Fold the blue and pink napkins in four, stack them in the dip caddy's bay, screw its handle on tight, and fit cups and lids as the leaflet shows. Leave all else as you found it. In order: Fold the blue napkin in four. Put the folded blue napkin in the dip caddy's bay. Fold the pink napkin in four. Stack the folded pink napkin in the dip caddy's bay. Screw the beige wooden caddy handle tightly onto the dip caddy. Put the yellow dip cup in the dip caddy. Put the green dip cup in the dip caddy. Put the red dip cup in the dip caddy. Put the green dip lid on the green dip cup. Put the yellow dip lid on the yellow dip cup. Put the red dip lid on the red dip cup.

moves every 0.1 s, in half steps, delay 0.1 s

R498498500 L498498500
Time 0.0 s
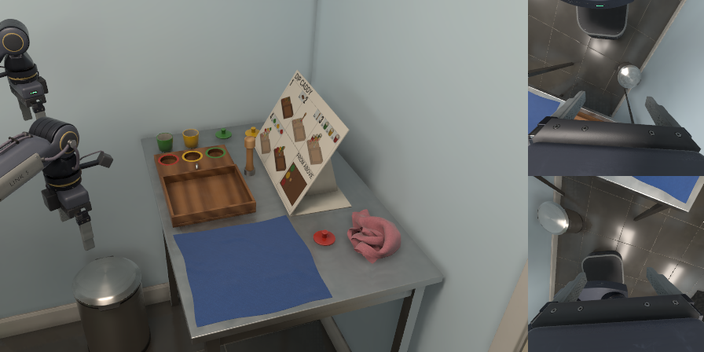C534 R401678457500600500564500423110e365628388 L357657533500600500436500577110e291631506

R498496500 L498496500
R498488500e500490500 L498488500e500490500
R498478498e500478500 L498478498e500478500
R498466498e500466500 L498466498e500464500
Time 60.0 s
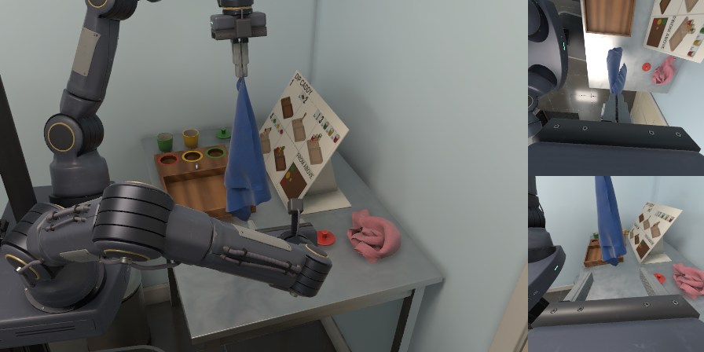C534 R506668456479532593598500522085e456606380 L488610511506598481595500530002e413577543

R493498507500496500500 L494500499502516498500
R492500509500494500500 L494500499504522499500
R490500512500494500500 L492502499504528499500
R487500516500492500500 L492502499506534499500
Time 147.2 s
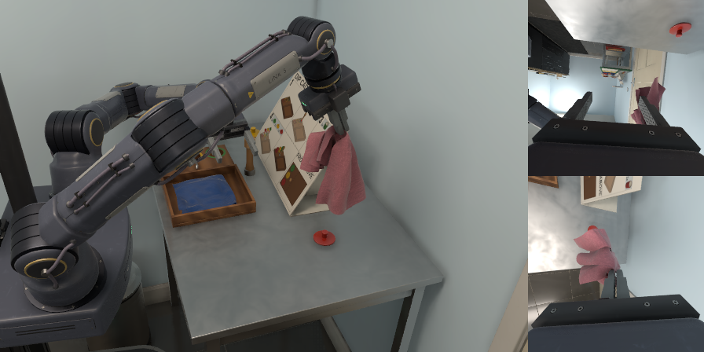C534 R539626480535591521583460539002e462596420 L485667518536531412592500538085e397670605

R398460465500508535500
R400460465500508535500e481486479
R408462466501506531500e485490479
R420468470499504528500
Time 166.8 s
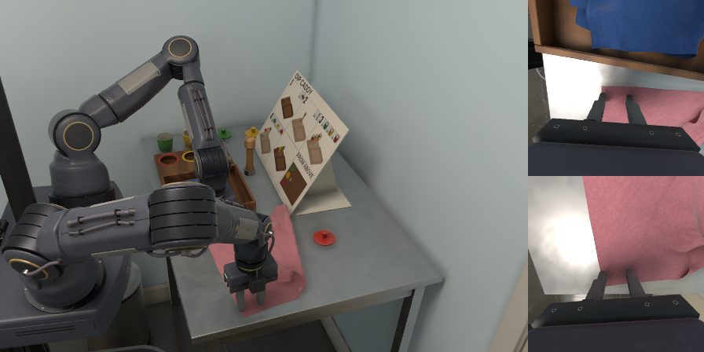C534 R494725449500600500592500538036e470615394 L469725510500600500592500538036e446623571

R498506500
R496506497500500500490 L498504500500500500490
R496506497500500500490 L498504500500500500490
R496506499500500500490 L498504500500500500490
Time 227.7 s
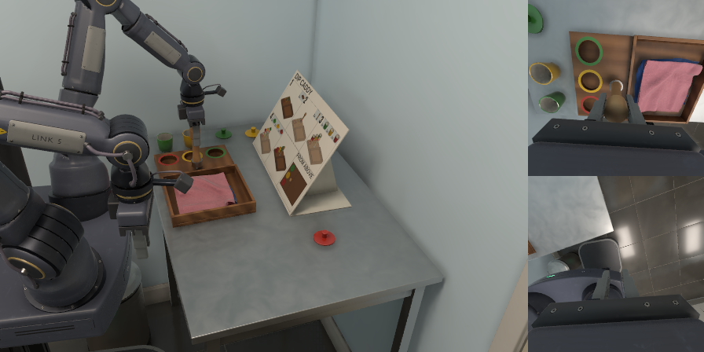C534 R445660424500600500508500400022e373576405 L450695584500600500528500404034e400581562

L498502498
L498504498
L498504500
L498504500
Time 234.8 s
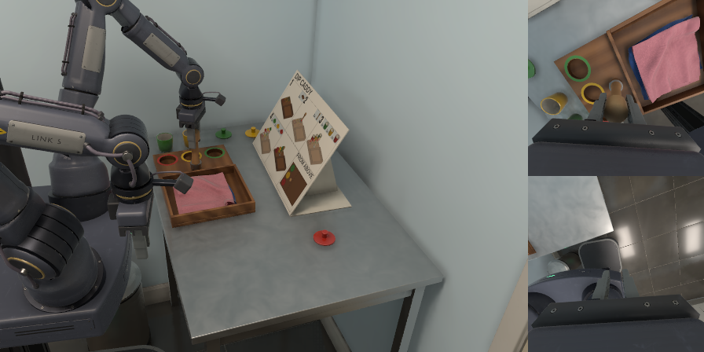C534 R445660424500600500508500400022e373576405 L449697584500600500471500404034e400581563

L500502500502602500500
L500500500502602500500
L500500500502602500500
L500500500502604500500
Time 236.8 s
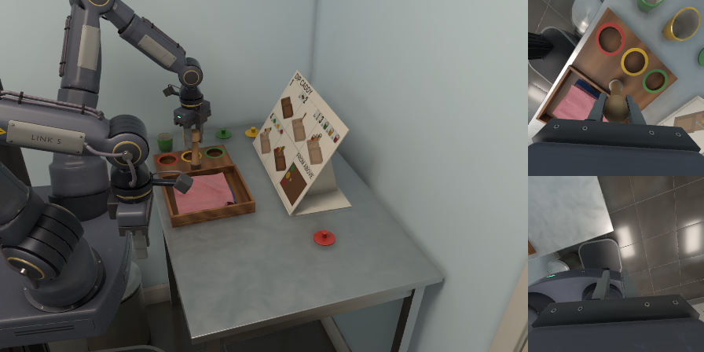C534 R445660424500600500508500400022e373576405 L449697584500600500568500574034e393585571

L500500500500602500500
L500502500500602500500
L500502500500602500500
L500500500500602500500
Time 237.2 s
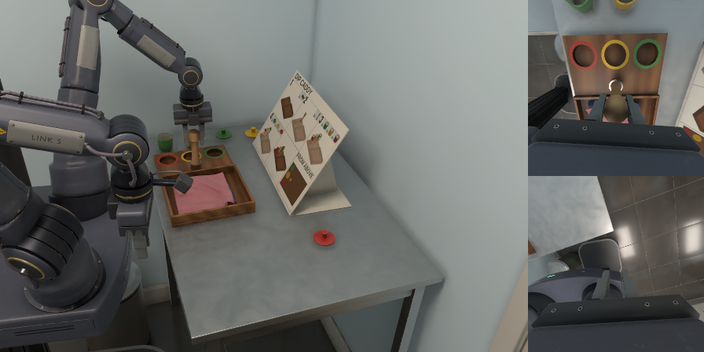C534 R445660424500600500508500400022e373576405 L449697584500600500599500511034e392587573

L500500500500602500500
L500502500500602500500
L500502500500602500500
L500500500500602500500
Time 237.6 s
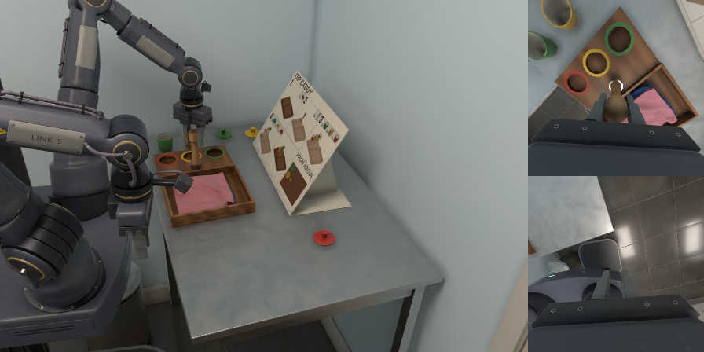C534 R445660424500600500508500400022e373576405 L449697584500600500582500443034e390588575

L500500500500602500500
L500502498500604500500
L448536520497594518500
L468524511498574512500
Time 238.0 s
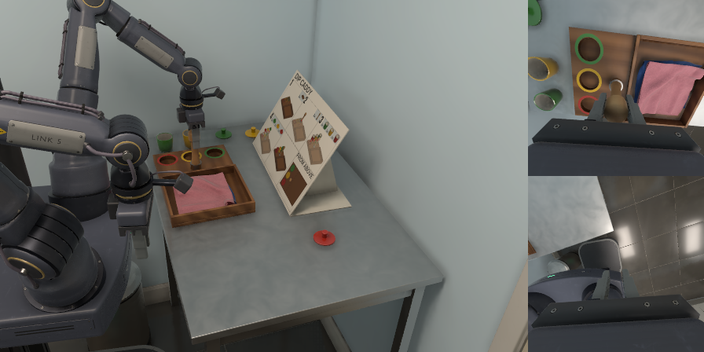C534 R445660424500600500508500400022e373576405 L449697584499600500524500403034e389590578

L502498500499544496500
L502500502500490498500 B500500500
L496500499500476502500
hold
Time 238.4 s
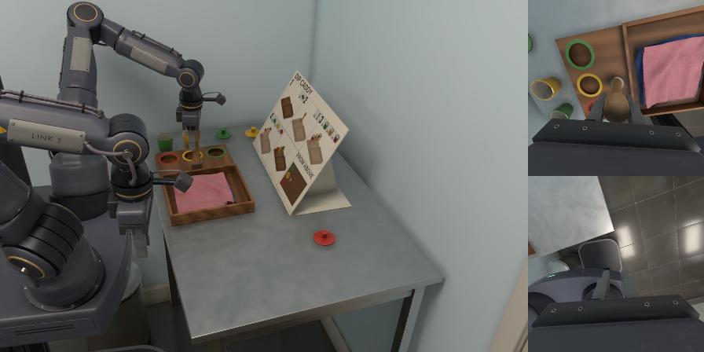C534 R445660424500600500508500400022e373576405 L448699585496600500507500400034e379608594

hold
hold
L498498500500500500500
hold
hold
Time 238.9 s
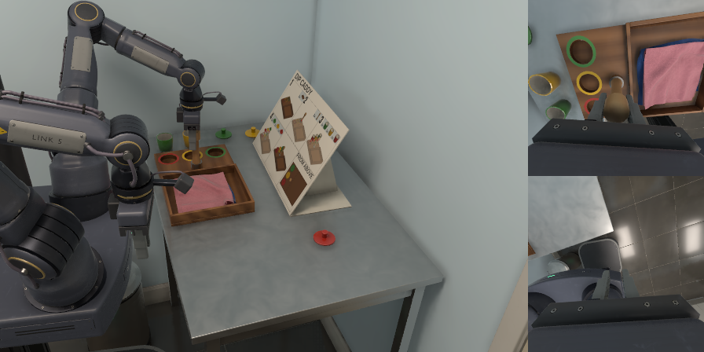C534 R445660424500600500508500400022e373576405 L448699585496600500509500400034e379608594

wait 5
L498498498500500500514
hold
hold
hold
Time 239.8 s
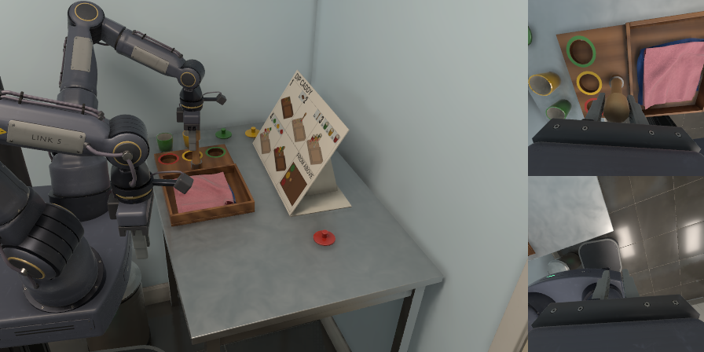C534 R445660424500600500508500400022e373576405 L448699585496600500509500400046e379608594

hold
L504494499500500498500
L508488499501498494500
L506488499501466494500
L502494498501422496500
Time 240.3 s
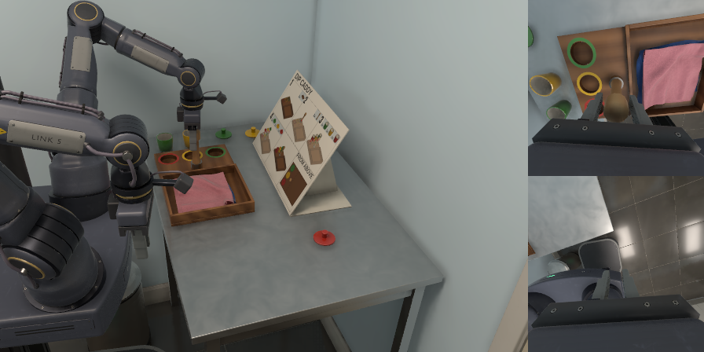C534 R445660424500600500508500400022e373576405 L449698585498600500509500400048e379607593

L500498498502396498500
L500498498502388500500e514472480
L500498498500384500500
L498498500500384500500
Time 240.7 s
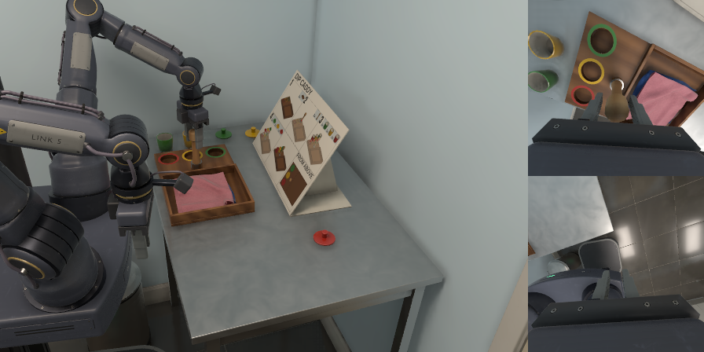C534 R445660424500600500508500400022e373576405 L449697585499600500567501426048e381602589

L498498500502386500500
L498498498502384500500e514476480
L500498498500384500500
L500498498500386500500
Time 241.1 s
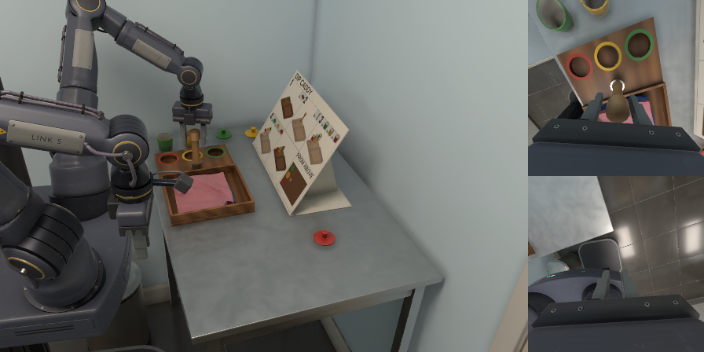C534 R445660424500600500508500400022e373576405 L449697585499600500600501499048e384596584

L500498500502386500500
L498498498502384500500e511484482
L498498498502384500500
L498500500500384500500
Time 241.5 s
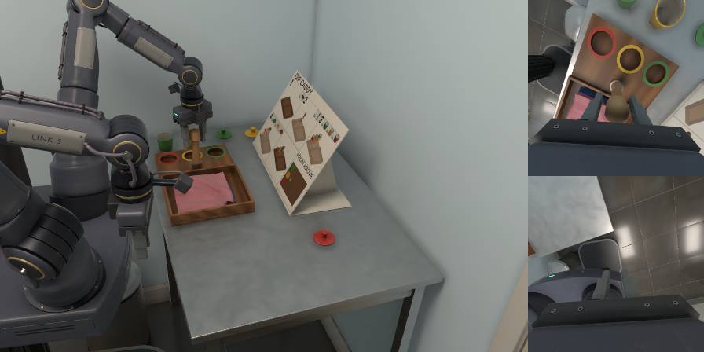C534 R445660424500600500508500400022e373576405 L449697585499600500570501571048e387592580

L498498500500384498500
L498498498502386500500
L498498498502388500500e510490488
L500500498500388500500
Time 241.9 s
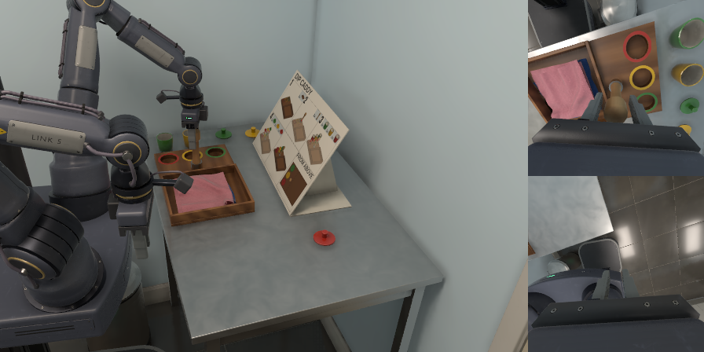C534 R445660424500600500508500400022e373576405 L449697585499600500495500600048e389589576

L498500500500384500500
L498498500500384500500
L500498500502384500500
L500498498502384500500e508494491
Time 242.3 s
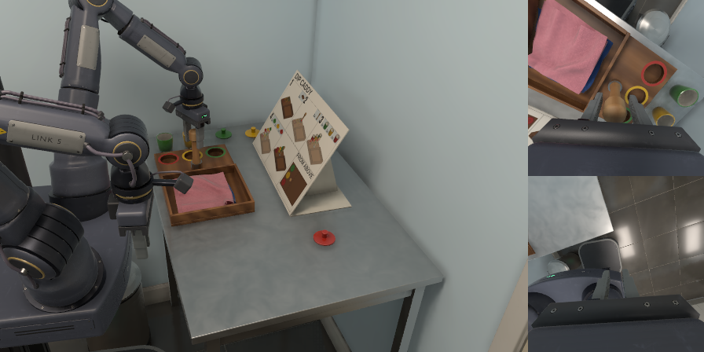C534 R445660424500600500508500400022e373576405 L449697585499600500425499566048e392587574

L498498498502386500500
L496498499500384498500
L498498498500386498500
L500500498500386500500
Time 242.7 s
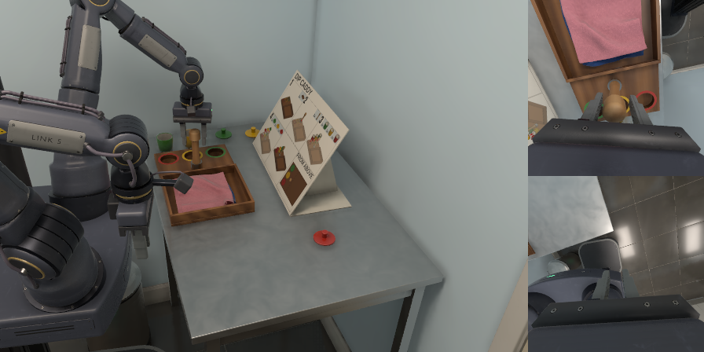C534 R445660424500600500508500400022e373576405 L449697585499600500401499490048e393585572

L500500498502386500500
L498498500502388500500e505496493
L498498500500418500500
L498498500500462500500
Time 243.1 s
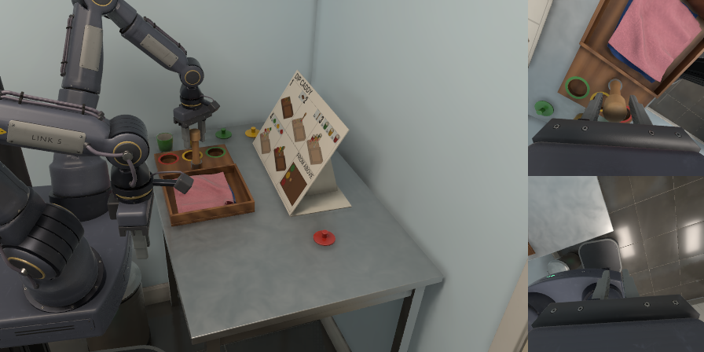C534 R445660424500600500508500400022e373576405 L449697585499600500439500421048e395584569

hold
hold
hold
L500500498500500498494
L502500498500500498460
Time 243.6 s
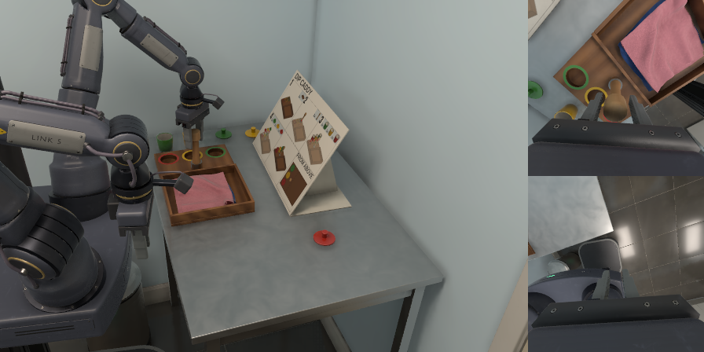C534 R445660424500600500508500400022e373576405 L449697585499600500453500412048e396584569

L502500498500500498460
L502500498500500498460
L500500498500500500490
L500500498500508500490
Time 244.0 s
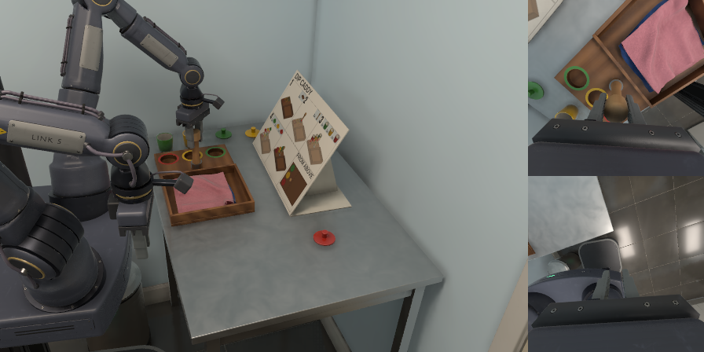C534 R445660424500600500508500400022e373576405 L450697585500600500454500411034e396584569

L498500498500546500490
L498500498500588500500
L498500498500614500500
L498500498500616500500
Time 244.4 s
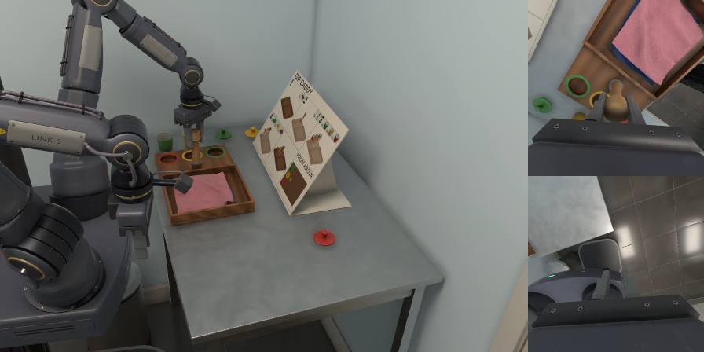C534 R445660424500600500508500400022e373576405 L450697585500600500429500430034e395584570

L498500498500614500500e489510516
L498500498500614500500
L498500498500618500500
L498500498500618500500
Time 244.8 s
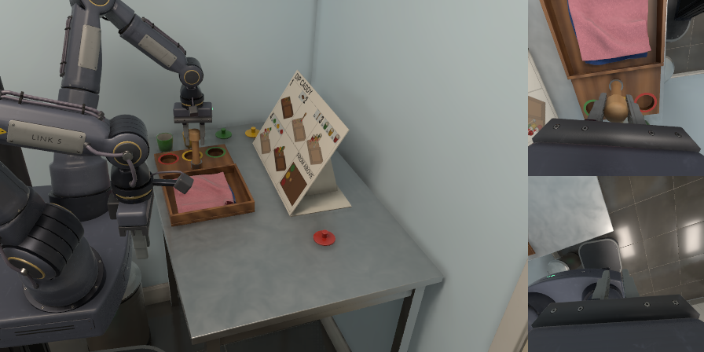C534 R445660424500600500508500400022e373576405 L450697585500600500400500504034e393586572

L498500498500616500500
L498500498500618500500e487512516
L498500498500618500500
L498500498500616500500
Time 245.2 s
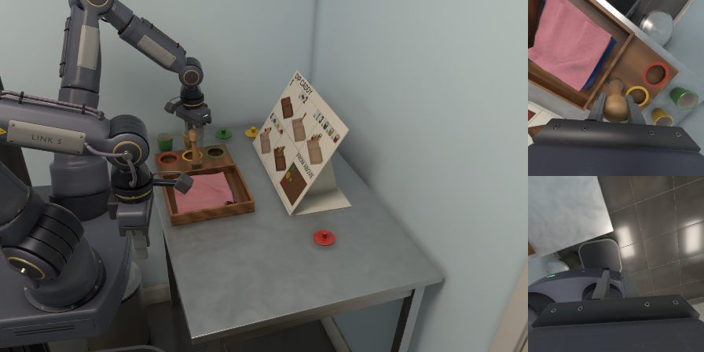C534 R445660424500600500508500400022e373576405 L450697585500600500436500576034e391588575

L498498498500616500500
L498498498500618500500e485514518
L498498498500618500500
L498498498500616500500
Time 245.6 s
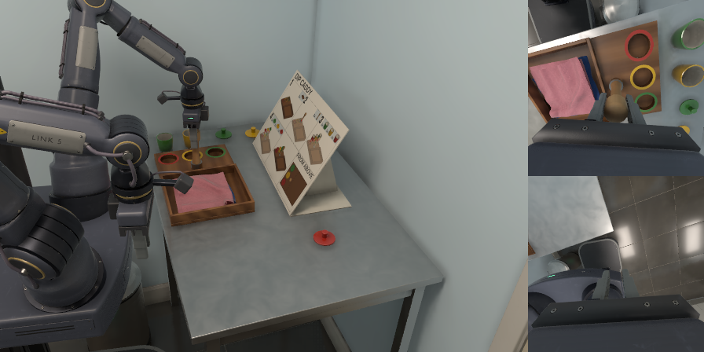C534 R445660424500600500508500400022e373576405 L450698585500600500512500599034e389590578

L498498498500618498500e486516520
L498498500500618498500
L498498500500614498500
L498498500500616498500e485522520
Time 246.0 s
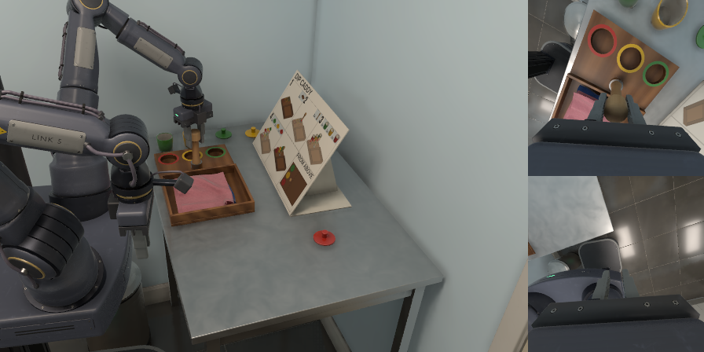C534 R445660424500600500508500400022e373576405 L450698585500600500581500558034e386593582

L498498500500616498500
L498498500500610498500
L500498500500586498500e487518516
L500498498500560498500
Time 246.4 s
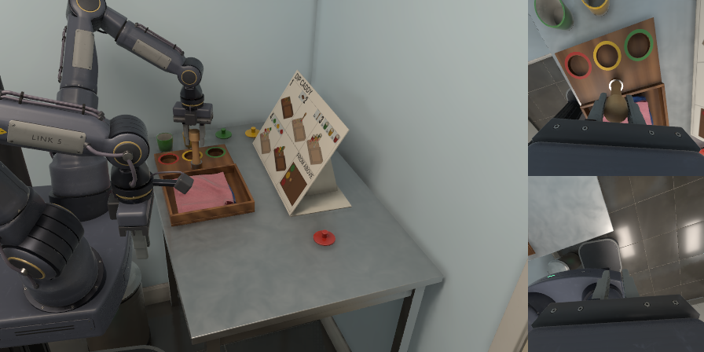C534 R445660424500600500508500400022e373576405 L450698585500600500598500482034e383598586

L500498498500540498500
L500498500500538498500
L500498500500538498500
L500498500500536498500
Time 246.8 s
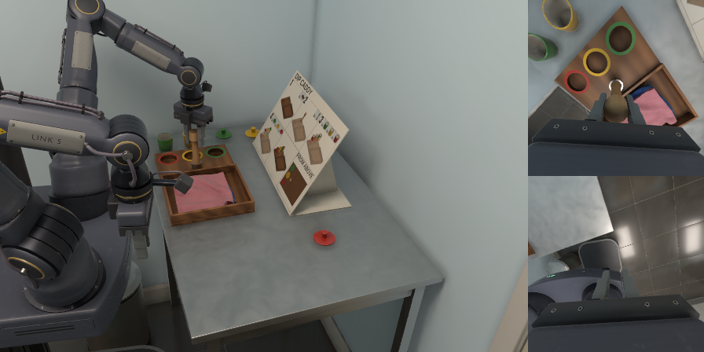C534 R445660424500600500508500400022e373576405 L450698585500600500585500448034e382600588

L500498500500524498500
hold
hold
L500498498500500498512
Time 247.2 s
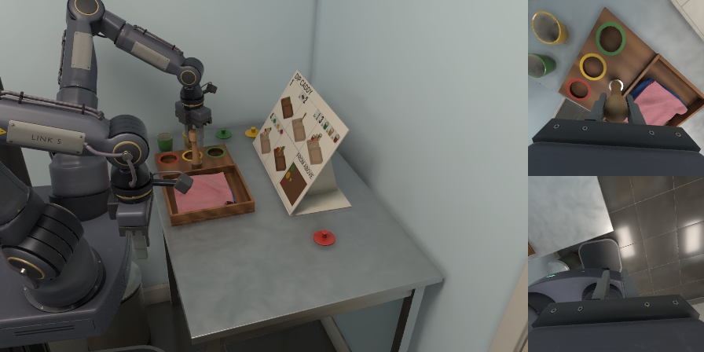C534 R445660424500600500508500400022e373576405 L450698585500600500575500434034e381601589

hold
hold
hold
hold
hold
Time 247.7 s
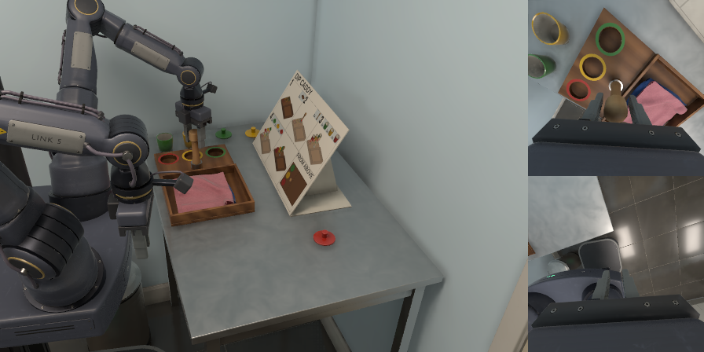C534 R445660424500600500508500400022e373576405 L450697585500600500575500433046e381601589

L498498500500492500500e498504502
L498498500500454500500e503494494
L498500498500412500500
L498498498500390500500
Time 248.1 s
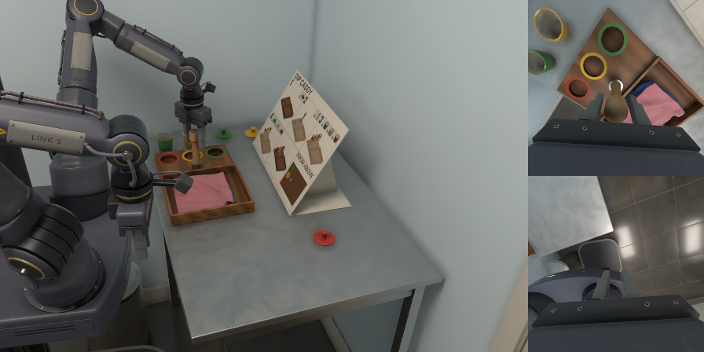C534 R445660424500600500508500400022e373576405 L450698585500600500582500443046e381601588

L498498498500382500500
L500498498500382500500e514478480
L500498498500384500500
L498498500500382500500
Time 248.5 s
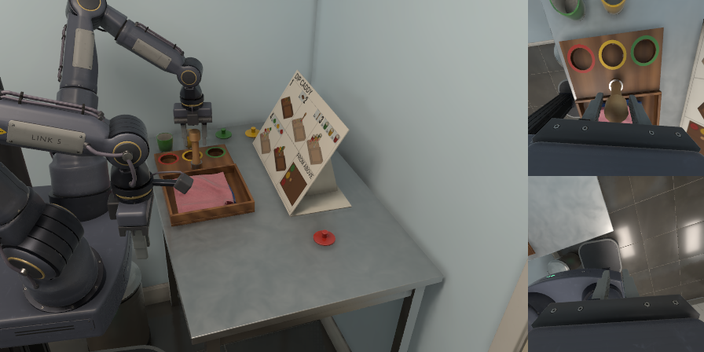C534 R445660424500600500508500400022e373576405 L450698585500600500598500519046e385595584

L498498500500386500500
L498498498500386500500e511486486
L500498498500384500500
L498500498500384500500
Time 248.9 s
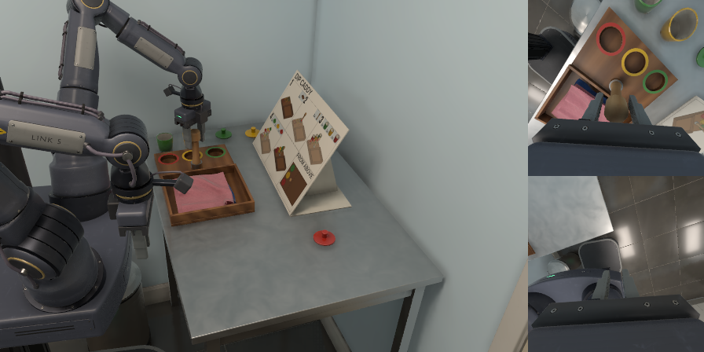C534 R445660424500600500508500400022e373576405 L450697585500600500552500585046e387591580

L498500500500382500500
L498498498500384500500
L500496500500382500500e508490487
L500498498500384500500
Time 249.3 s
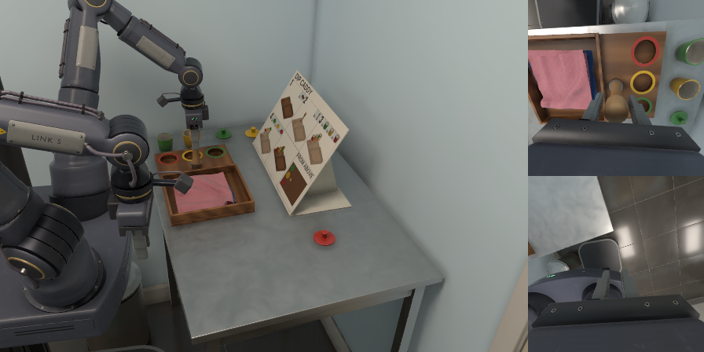C534 R445660424500600500508500400022e373576405 L450698585500600500473500596046e390589576

L498500500500384498500
L498498500500386498500
L498498498500384500500
L500498498498384500500e507496493
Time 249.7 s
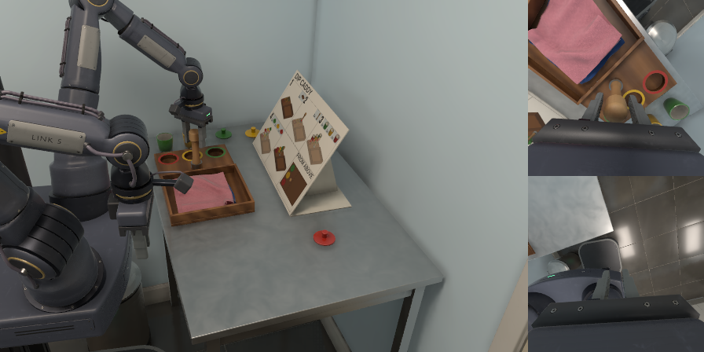C534 R445660424500600500508500400022e373576405 L450697585500600500411500545046e392586573

L500500498500384500500
L498498500500384500500
L498498498500386500500
L498498500500384500500
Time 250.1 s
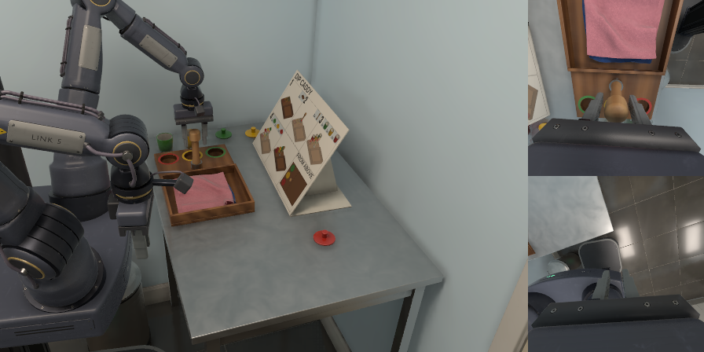C534 R445660424500600500508500400022e373576405 L450698585500600500406500465046e394585571

L498498498500392500500
L498498500500428498500
hold
L498500500
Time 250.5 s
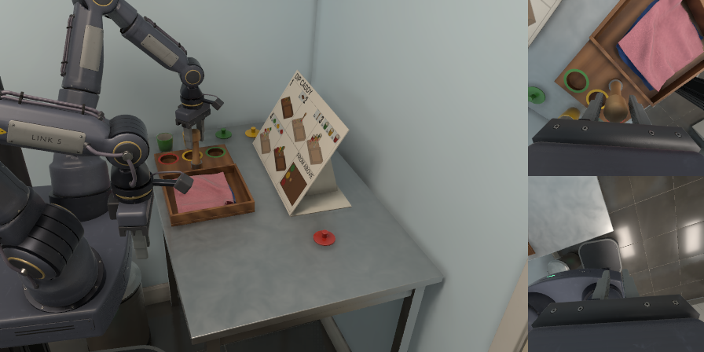C534 R445660424500600500508500400022e373576405 L450697585500600500451500413046e396584568

L500500498500500500460
L500500498500500502460
L498498498500500500460
L498498500500502500460
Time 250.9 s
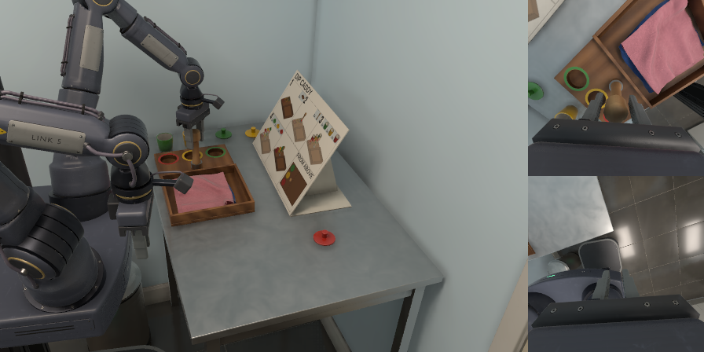C534 R445660424500600500508500400022e373576405 L450698585500600500454500411043e396584569

L498498500500500500490
L498498500500500500490
L498498500500508500490e493502505
L498498500500546500500e490504509
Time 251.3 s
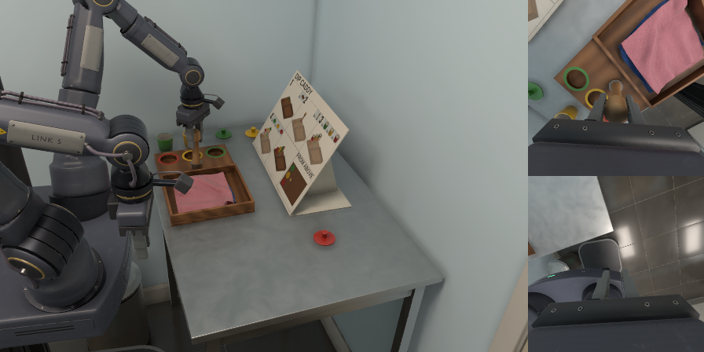C534 R445660424500600500508500400022e373576405 L450698585500600500453500412034e396584569

L498498500500588500500
L498498500500612500500
L498498500500616500500
L498498500500616500500
